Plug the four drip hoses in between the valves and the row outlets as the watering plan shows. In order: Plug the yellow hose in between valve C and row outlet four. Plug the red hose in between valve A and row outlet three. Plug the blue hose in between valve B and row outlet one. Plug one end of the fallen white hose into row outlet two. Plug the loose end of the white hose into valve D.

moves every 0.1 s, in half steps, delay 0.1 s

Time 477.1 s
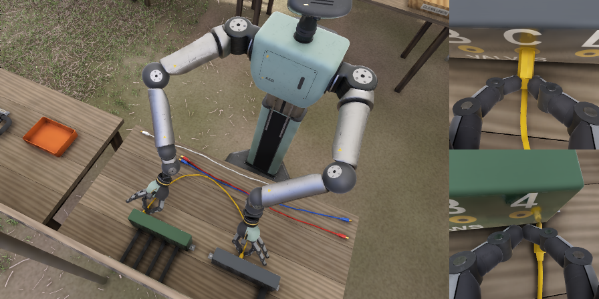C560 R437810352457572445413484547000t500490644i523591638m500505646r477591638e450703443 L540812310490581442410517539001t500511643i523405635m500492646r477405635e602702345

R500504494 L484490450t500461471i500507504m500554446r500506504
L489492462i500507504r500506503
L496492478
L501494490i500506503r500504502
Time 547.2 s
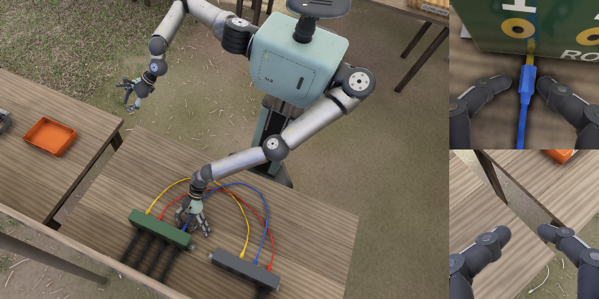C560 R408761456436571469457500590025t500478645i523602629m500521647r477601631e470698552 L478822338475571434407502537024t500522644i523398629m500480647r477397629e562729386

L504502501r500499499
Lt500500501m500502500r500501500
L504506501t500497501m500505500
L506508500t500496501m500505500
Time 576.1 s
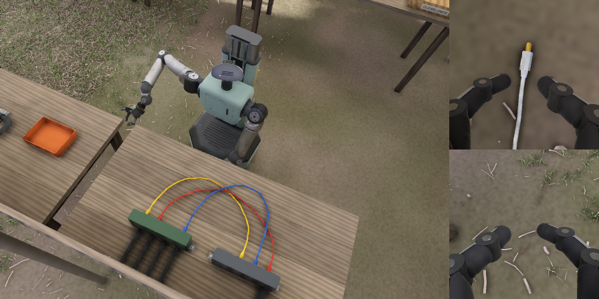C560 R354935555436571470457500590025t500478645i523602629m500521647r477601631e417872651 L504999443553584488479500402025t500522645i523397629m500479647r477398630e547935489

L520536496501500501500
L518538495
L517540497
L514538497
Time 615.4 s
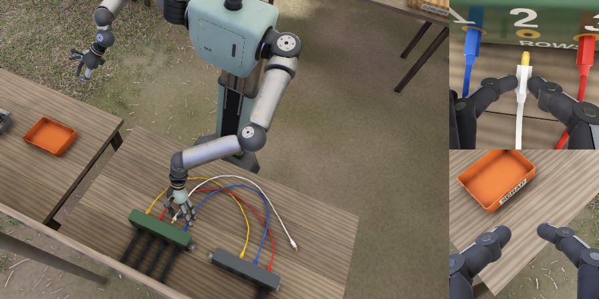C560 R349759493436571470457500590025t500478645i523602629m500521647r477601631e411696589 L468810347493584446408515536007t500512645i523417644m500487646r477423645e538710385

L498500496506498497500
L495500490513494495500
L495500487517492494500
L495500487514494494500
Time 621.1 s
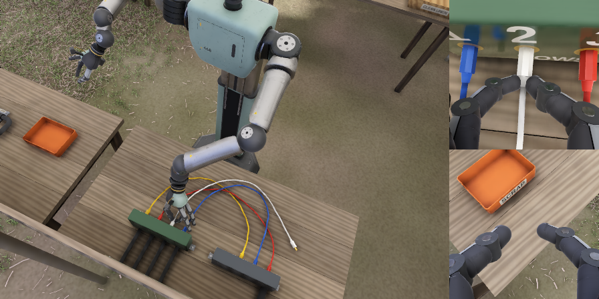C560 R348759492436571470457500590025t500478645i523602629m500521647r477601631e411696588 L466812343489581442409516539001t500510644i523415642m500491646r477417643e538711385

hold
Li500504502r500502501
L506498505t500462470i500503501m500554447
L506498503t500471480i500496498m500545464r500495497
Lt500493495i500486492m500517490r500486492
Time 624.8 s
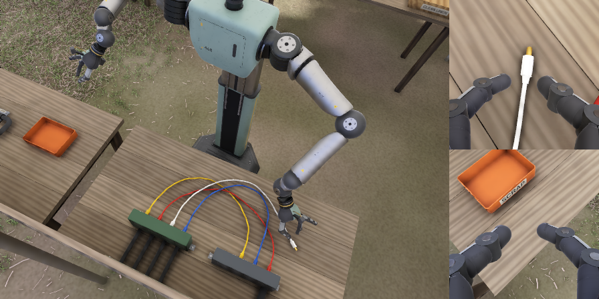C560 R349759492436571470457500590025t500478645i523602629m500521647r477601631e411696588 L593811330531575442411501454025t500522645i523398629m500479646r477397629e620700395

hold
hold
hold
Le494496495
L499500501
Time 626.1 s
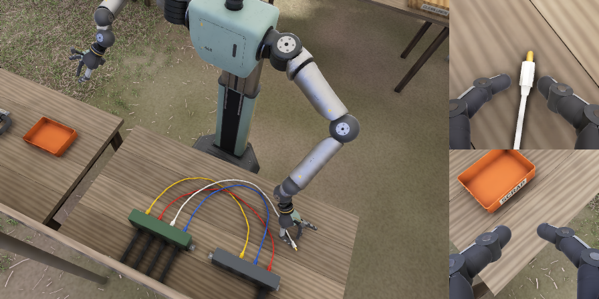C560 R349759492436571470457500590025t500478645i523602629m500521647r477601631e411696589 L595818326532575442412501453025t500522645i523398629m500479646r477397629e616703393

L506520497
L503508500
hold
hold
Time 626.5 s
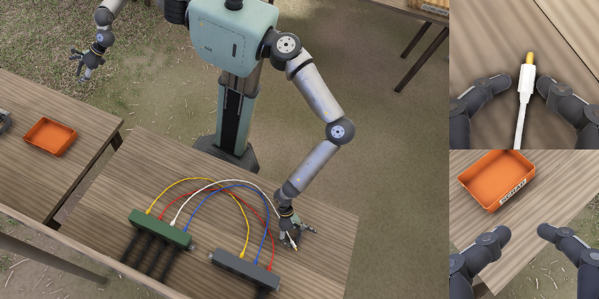C560 R349759493436571470457500590025t500478645i523602629m500521647r477601631e411696589 L595822324532575441412501453024t500522644i523398629m500479646r477397629e613705392

hold
L503508503t500500501m500501500
L503510503t500496500m500505500
hold
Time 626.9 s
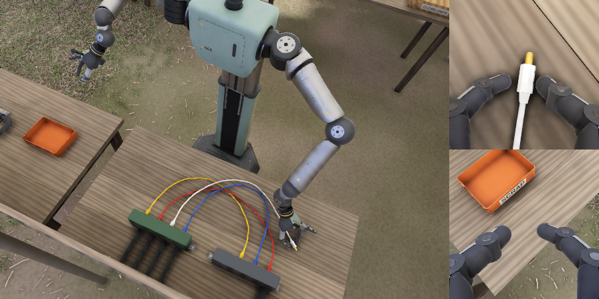C560 R349759493436571470457500590025t500478645i523602629m500521647r477601631e411696588 L595822324531575441412500453023t500521644i523398629m500480647r477397629e613706392

Lt500496500m500505500
Lm500505500
Lt500496500m500505500
Lm500505500
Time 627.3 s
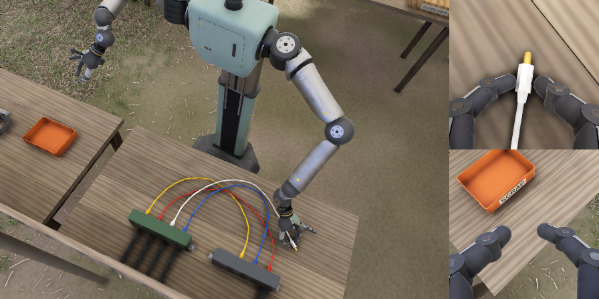C560 R348759493436571470457500590025t500478645i523602629m500521647r477601631e411696588 L595822324531574441412500453016t500519645i523398629m500485647r477397629e613706392

L507508504t500496500m500505500
L506496505503502497500t500496500m500501500
L503478506503508497500t500495499i500500501m500508497r500501501
L492450503501514499500t500487494i500504504m500521489r500503503
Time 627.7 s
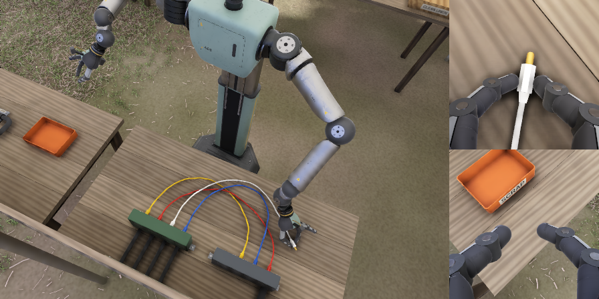C560 R349759492436571470457500590025t500478645i523602629m500521647r477601631e411696588 L595821325531575441411501455013t500517645i523397629m500487647r477397629e614705392

L476430508501520496500t500486494i500506505m500524488r500507506
L453428516501524496500t500489495i500508507m500517492r500508506
L429434518501526496500t500489495i500507505m500519491r500507506
L413450520501526496500t500486494i500506505m500522489r500506505
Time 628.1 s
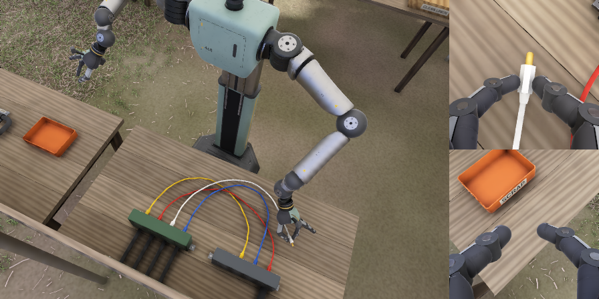C560 R349758493436571470457500590025t500478645i523602629m500521647r477601631e411696589 L587807327523575438405504469010t500517645i523404635m500489646r477405635e621698395

L403468522501526496500t500487494i500507505m500521490r500507504
L402484524501526496500t500490496i500507504m500517493e461500475
L400492522501526496500i500505503
L397498520501526496500i500504502m500517492
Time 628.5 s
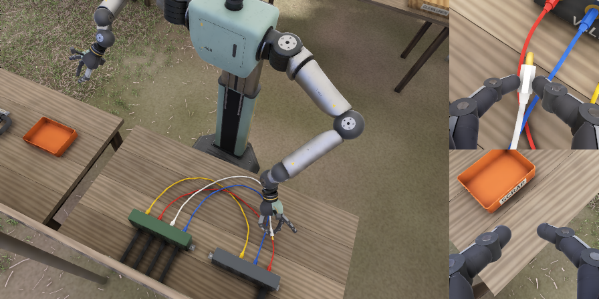C560 R349759492436571470457500590025t500478645i523602629m500521647r477601631e411696588 L566801331513575435401508489010t500517644i523412641m500489646r477415642e617696392

L397504514500526494500i500505503
L398510504500528494500
L405516491501528496500
L417522475500526497500
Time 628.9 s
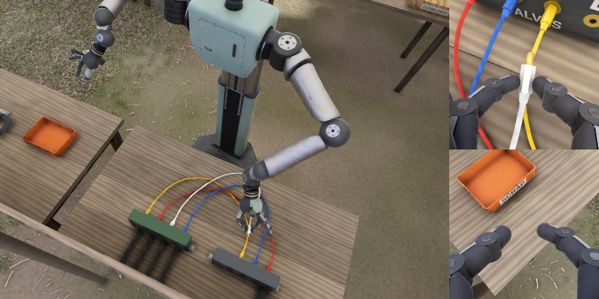C560 R349759492436571470457500590025t500478645i523602629m500521647r477601631e411696589 L543803332503575434401512510010t500517644i523417643m500489646r477417644e605699385

L435526464498526496500
L459526462500524497500t500487495m500520490
L475522466500520497500t500485493m500524487
L489514476499514499500t500482492m500527485
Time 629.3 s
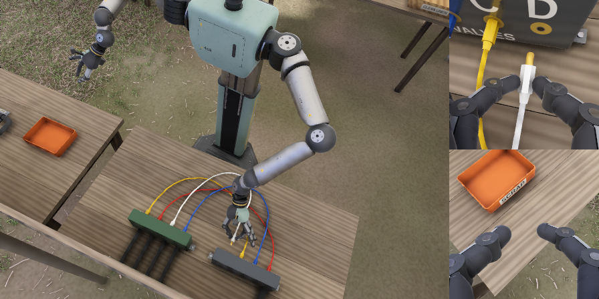C560 R349759492436571470457500590025t500478645i523602629m500521647r477601631e411696589 L530809324493575434405515528009t500517644i523418644m500489646r477417644e593701381

L497506486500508500500t500483492i500501500m500525486
L500502494500504500500t500486494m500522489
Lt500490496i500502500m500516493r500495497
Li500503501
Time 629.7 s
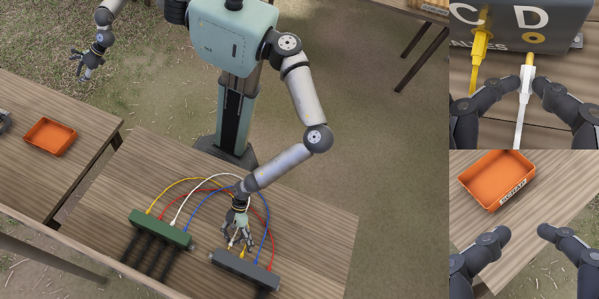C560 R349759492436571470457500590025t500478645i523602629m500521647r477601631e411696589 L528811322490575434407516533009t500516644i523419644m500489646r477417644e591702381

Li500503501
hold
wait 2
L504498501
hold
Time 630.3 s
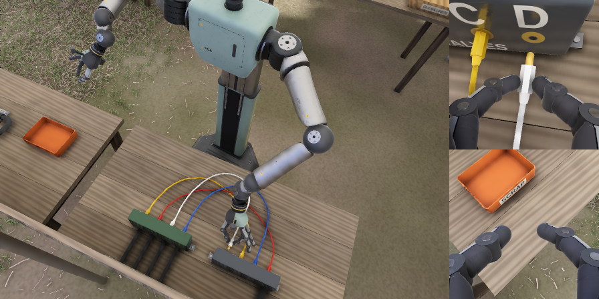C560 R349759492436571470457500590025t500478645i523602629m500521647r477601631e411696589 L528811322490575434407516533009t500517644i523422645m500489646r477413641e591702381

hold
hold
L497500494504498498500
L494502489511496497500
L492504488515496495500
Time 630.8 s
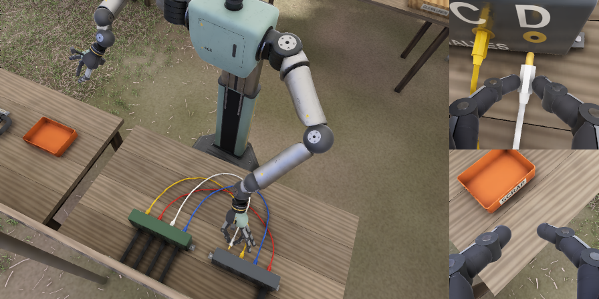C560 R349759493436571470457500590025t500478645i523602629m500521647r477601631e411696589 L528811321490575435407516532009t500517644i523422645m500489646r477413641e591702381

L494502489514496497500
L495500490510498498500
L497498489506498497500
L497498489
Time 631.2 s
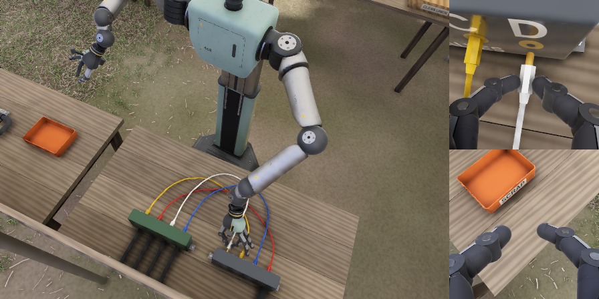C560 R349759492436571470457500590025t500478645i523602629m500521647r477601631e411696589 L527812318494582443406515532009t500517644i523422645m500489646r477413641e586702380

L495498490
L497500492
L498498493
hold
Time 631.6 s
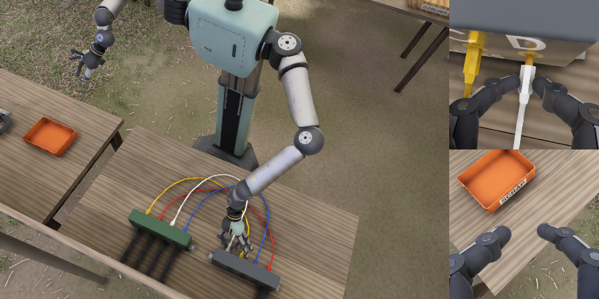C560 R349759492436571470457500590025t500478645i523602629m500521647r477601631e411696589 L525812316495582443406516531009t500517644i523422645m500489646r477413641e583702379

L498498496t500487495m500520490
L498498496t500485493m500524487
L498498493t500482492m500527485
L497496492t500480490m500530482
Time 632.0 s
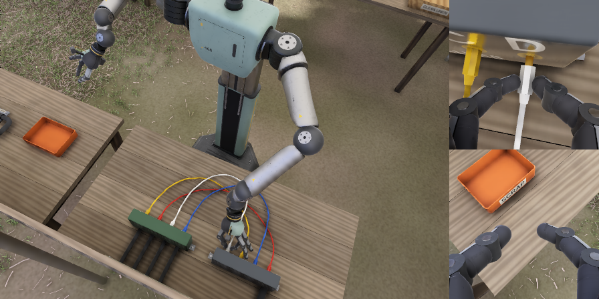C560 R349759493436571470457500590025t500478645i523602629m500521647r477601631e411696589 L525812316495582443406516531009t500517644i523422645m500490646r477413641e583702379

L497496489t500478489m500533480
L495494487t500477488m500534478
L495496487
hold
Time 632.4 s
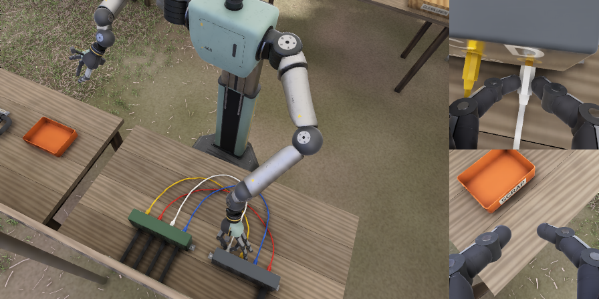C560 R349759493436571470457500590025t500478645i523602629m500521647r477601631e411696589 L525812315495583444407516532008t500516644i523422645m500490646r477413641e582703379

hold
hold
L498496493t500483492m500527485
Lt500494498m500510496r500499500
L498496496t500501500m500500501
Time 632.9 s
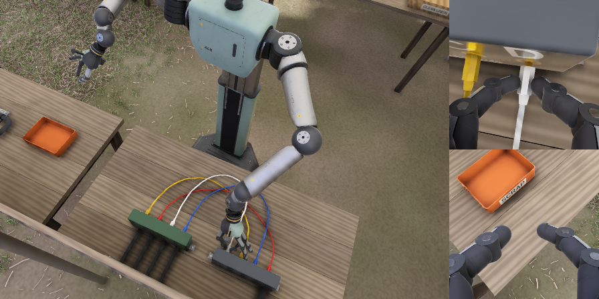C560 R349759493436571470457500590025t500478645i523602629m500521647r477601631e411696588 L525811314495583444407516532008t500516643i523422645m500489646r477413641e581703379

L501496499499500501500m500500499
L507500510500504500500t500501500m500500499r500500501
L512502522500508500500t500501500m500500499
L515504528499508501500t500502500m500499500
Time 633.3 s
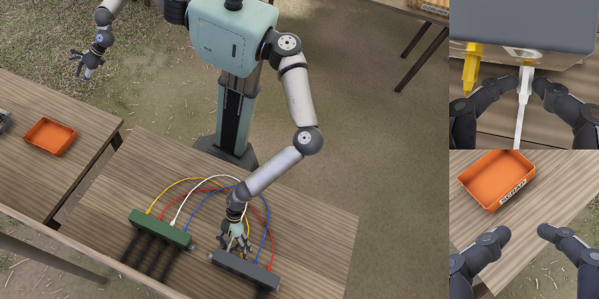C560 R348759492436571470457500590025t500478645i523602629m500521647r477601631e411696589 L525811315494582444407516533012t500517644i523422645m500487646r477412641e583702379

L515506525499508501500t500502500
L509504517
Li500489494m500497500r500493495
Lt500501501i500483491m500496500r500488491
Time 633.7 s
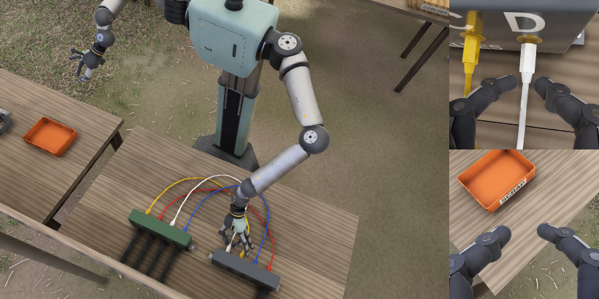C560 R349758493436571470457500590025t500478645i523602629m500521647r477601631e411696589 L527812320491582444409516537015t500519644i523422645m500486646r477414642e587702380

Lt500500501r500490493
Li500488491r500492494
Li500491493r500490491
L503498500t500498500i500492493m500503500
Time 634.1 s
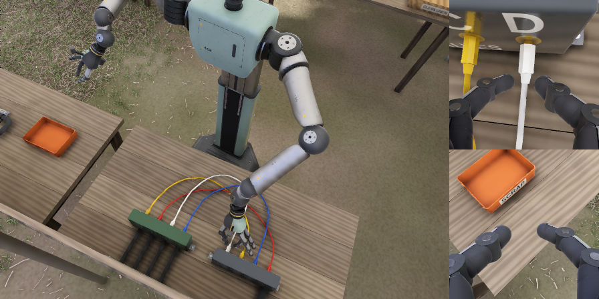C560 R349759492436571470457500590025t500478645i523602629m500521647r477601631e411696589 L527812319491582444409516537019t500519645i523404635m500483646r477405636e587702380

L501498499t500496500m500504500
L500498497t500496500
Lt500496500m500504500
Lt500496500m500504500
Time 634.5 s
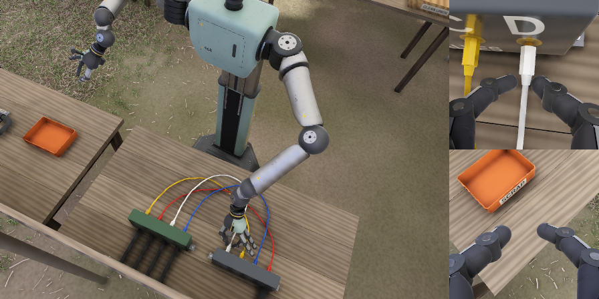C560 R349759492436571470457500590025t500478645i523602629m500521647r477601631e411696589 L527812319491582444409516537012t500516645i523401633m500486646r477402634e587702380

Lt500496500m500504500
L500498497t500496500m500504500
L497498489t500501500m500504500
L492496479t500485493i500497498m500523488r500496497
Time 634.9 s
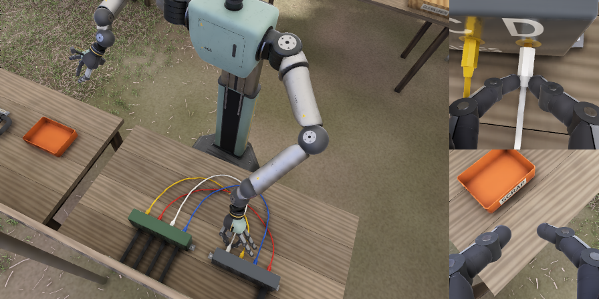C560 R349759493436571470457500590025t500478645i523602629m500521647r477601631e411696589 L526812318491582444409516537006t500513645i523402633m500489647r477402634e587702380

L488490472500500500500t500470481i500501500m500543467r500499499
L483484462t500459469i500504503m500553446r500503502
L481482458i500506505m500552447r500506505
L483482460t500461471i500507505m500552448r500506505
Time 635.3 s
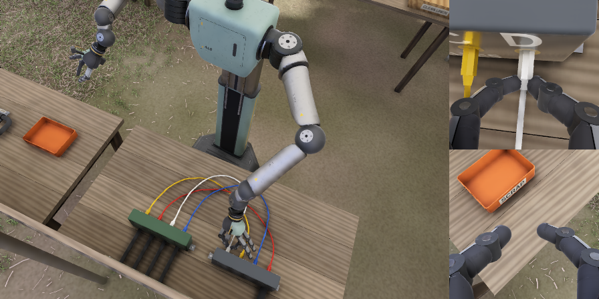C560 R349758493436571469457500590025t500478645i523602629m500521647r477601631e411696588 L526812317492584446409516538002t500511643i523404634m500491645r477403634e584702379

L483482460i500507505r500507505
L487486467i500506504
L495490482i500507504e501490499
L501494493r500504502
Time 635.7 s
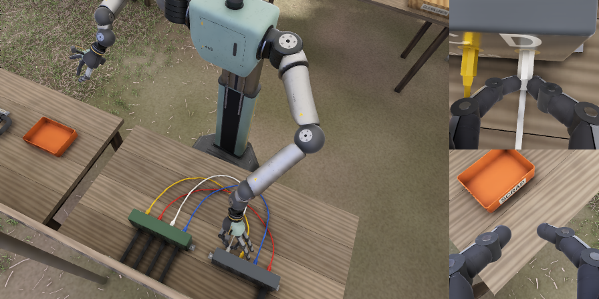C560 R349758493436571469457500590025t500478645i523602629m500521647r477601631e411696588 L526812317492584446409516538002t500511643i523411640m500491645r477411640e583702379

L503498503i500504502r500504503
L505498507i500504502r500505503
L506500508i500504502r500503502
Li500504502r500499499
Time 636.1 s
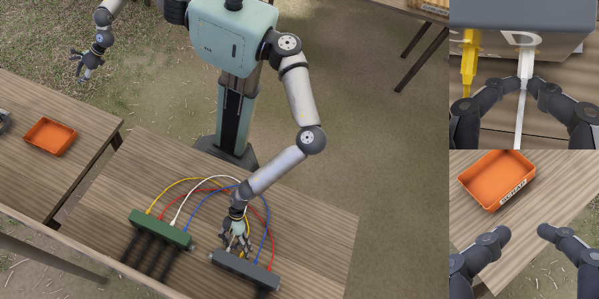C560 R348759492436571470457500590025t500478645i523602629m500521647r477601631e411696588 L526812317491582444409516537002t500511643i523417643m500491645r477415643e585701379

Li500503501r500499499
hold
L506498508i500502501r500502501
Lr500503502
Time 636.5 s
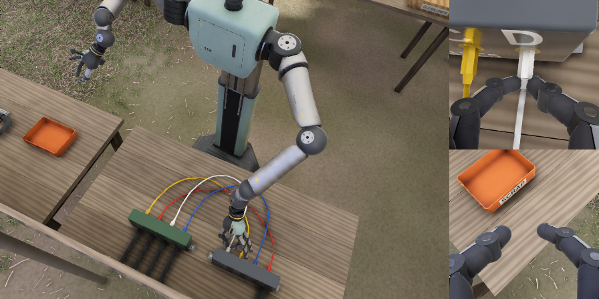C560 R349759492436571470457500590025t500478645i523602629m500521647r477601631e411696589 L526812317491582444409516537001t500511643i523421644m500491645r477415642e585701379

hold
hold
L505500507t500466476i500498499m500548456r500499499
Lt500486491i500489494m500526482r500492495
Lt500513501i500482489m500490499r500486491
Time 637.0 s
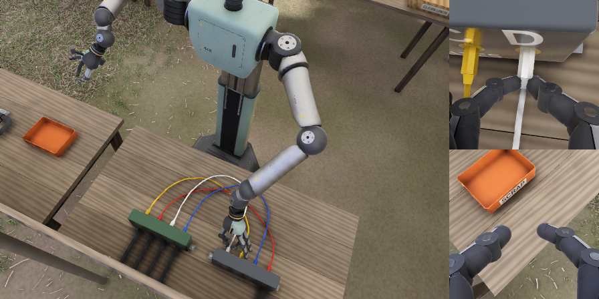C560 R349759492436571470457500590025t500478645i523602629m500521647r477601631e411696589 L526812317491582444409516537002t500511643i523422645m500491645r477418644e585701379

L505498507t500523502i500482488m500476501r500487491
L506488511t500525502i500487491m500472502r500490493
L508474512t500517501i500491493m500481502
L511458521t500507500m500493500r500495496
